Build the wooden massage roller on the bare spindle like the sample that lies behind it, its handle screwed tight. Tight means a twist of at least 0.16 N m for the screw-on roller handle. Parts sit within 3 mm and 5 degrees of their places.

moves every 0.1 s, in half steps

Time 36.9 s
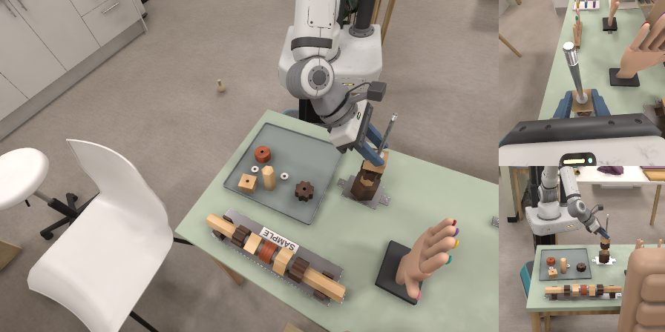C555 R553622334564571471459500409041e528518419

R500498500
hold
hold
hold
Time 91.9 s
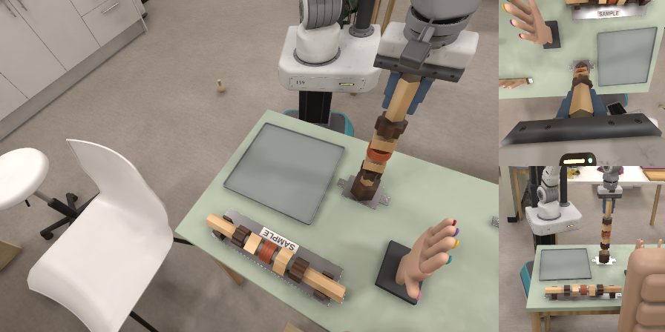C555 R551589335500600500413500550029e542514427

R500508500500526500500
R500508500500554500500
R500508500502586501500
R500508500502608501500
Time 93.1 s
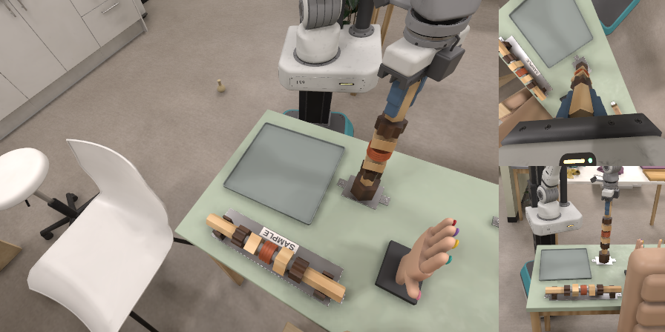C555 R551589335500600499589501546029e542514427

R499508502503624499500
R499508502503624499500
R501508503503624499500
R501508503503624499500
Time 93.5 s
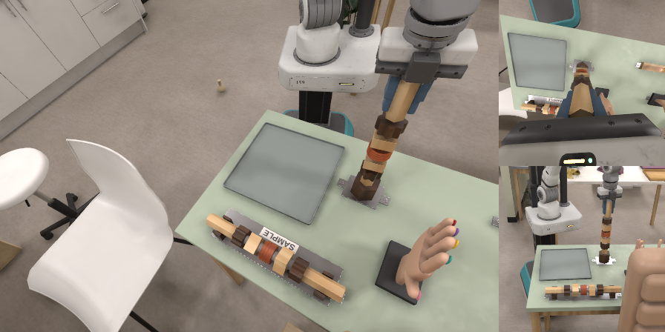C555 R551589335500600499591500459029e542514427

R501508503503624499500
R501508503503624499500
R501508503503624499500
R502508501503624499500
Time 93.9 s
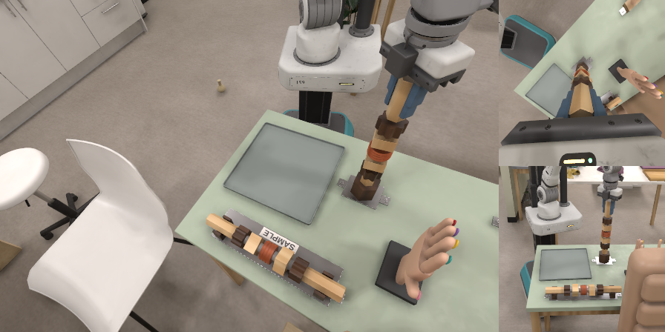C555 R551589335499600499525499403029e542514427

R502508501503624499500
R502508501501624498500
R501508503501624498500
R500508500501620498500
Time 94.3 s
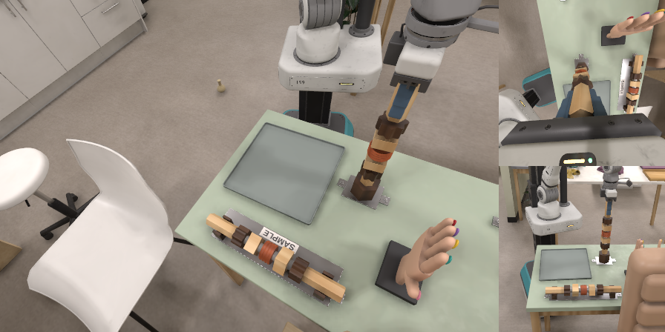C555 R551589336499600499440499420029e542514427

R500508500501600498500
R500508500501574498500
R502508501500542500500
hold
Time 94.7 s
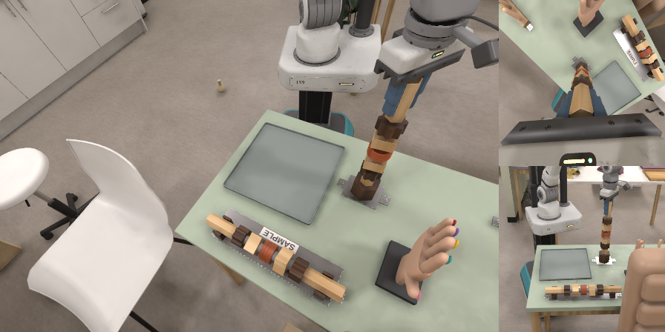C555 R551589336500600500407500463029e542514427

hold
hold
R500508500501502498513
hold
hold
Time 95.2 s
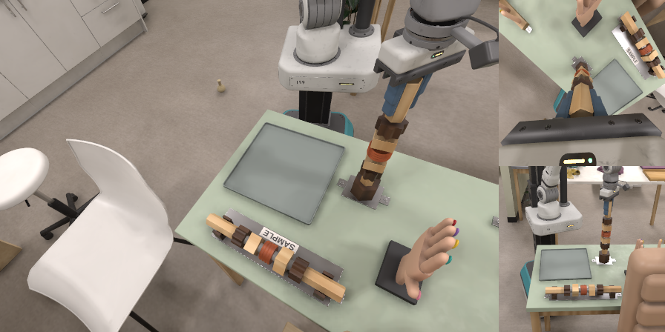C555 R551589336500600500406500465034e542514426

hold
hold
hold
R500500500500476500500
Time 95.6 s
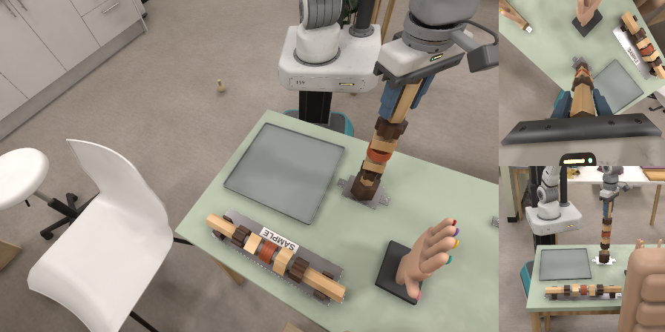C555 R551590336500600500406500465042e542514426

R500498500500436500500
R500498500500404500500
R500498500500388500500
R500500500500380500500
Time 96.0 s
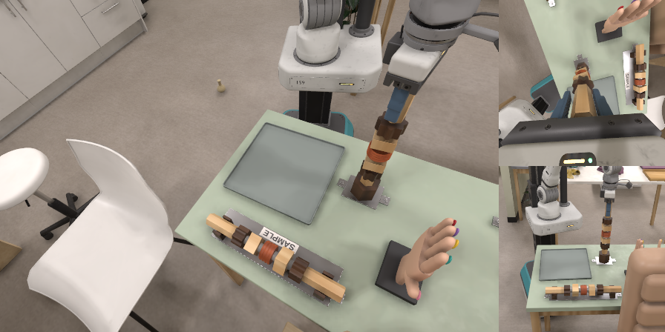C555 R551590335500600500444500417042e542514426

R500500500500378500500
R500498500500378500500
R500498500500378500500
R499498502500378500500
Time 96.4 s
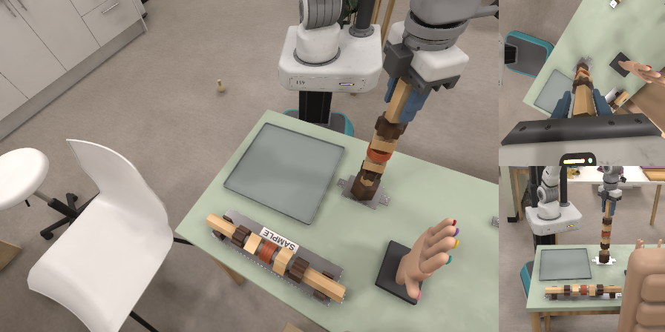C555 R551590335500600500529500404042e542514426

R500498500500376500500
R500498500500376500500
R500500500500378500500
R500500500500378500500
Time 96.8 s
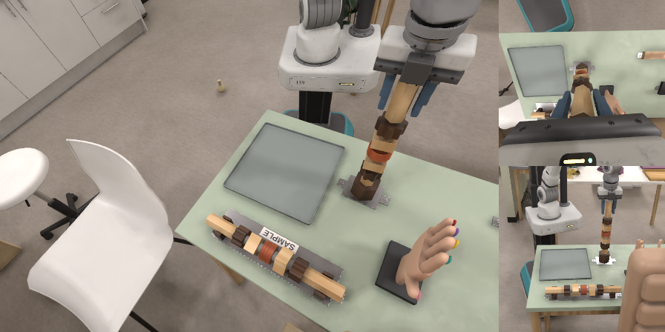C555 R551589335500600500593500464042e542514426

R500498500500378500500
R500498500500378500500
R500498500500378500500
R500498500500378500500
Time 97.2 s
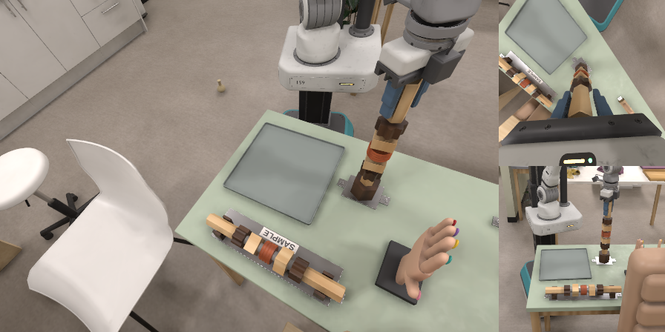C555 R551589335500600500587500550042e542514426

R500500500500378500500
R500500500500376500500
R499498502500376500500
R499498502500378500500
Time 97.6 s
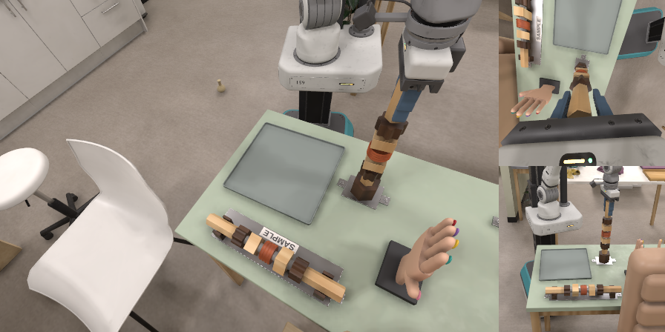C555 R551589335500600500515500599042e542514426

R500498500500378500500
R500500500500382500500
R500500500500390500500
R500498500500418500500
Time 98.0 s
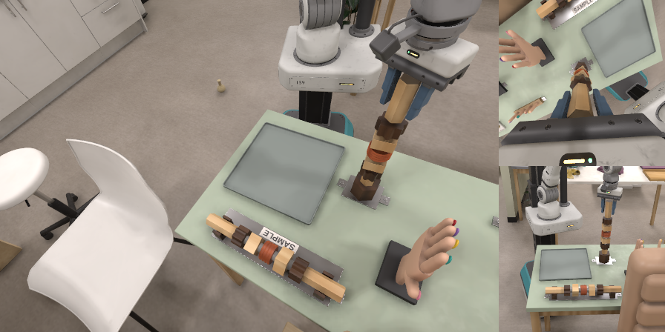C555 R551589336500600500435500576042e542514426

R500498500500460500500
hold
hold
R500500500500500500460
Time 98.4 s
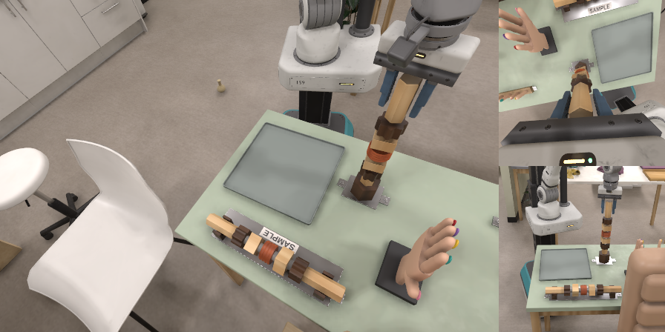C555 R551589336500600500423500563042e542514426

R500500500500500500460
R500500500500500500460
R500500500500500500466
hold
hold
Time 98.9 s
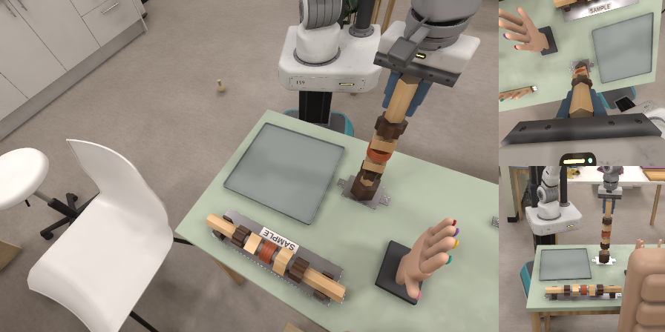C555 R551589335500600500422500563029e542514426

R500500500500508500500
R499500502500542500500
R499500502500580500500
R500500500500606500500
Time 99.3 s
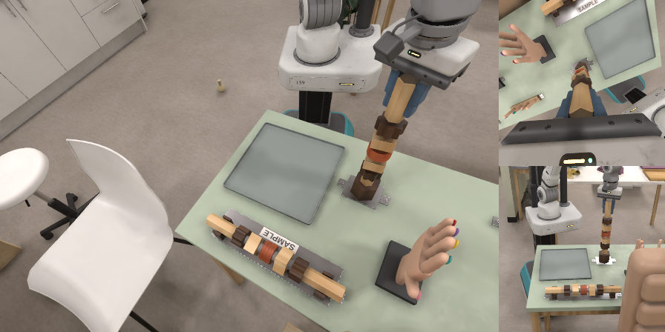C555 R551589336500600500444500583029e542514427

R500500500500618500500
R500500500500622500500
R499500502500622500500
R499500502502622501500
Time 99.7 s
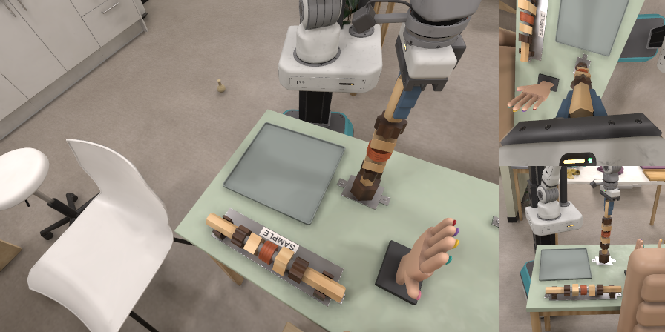C555 R551589335500600499528501596029e542514427

R499500502502622501500
R499500502502624501500
R499500502502624501500
R499500502502622501500
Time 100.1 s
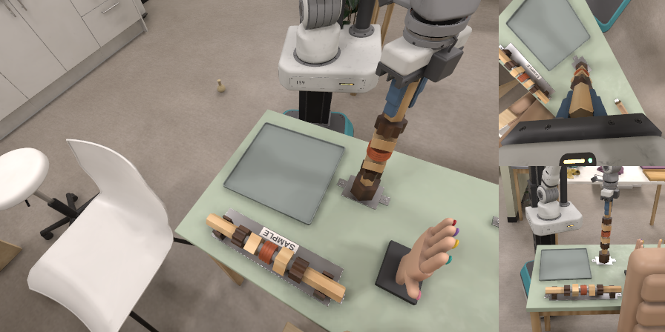C555 R551589335500600499593500538029e542514427

R499500502503622499500
R499500502503622499500
R501500503503622499500
R501500503503624499500
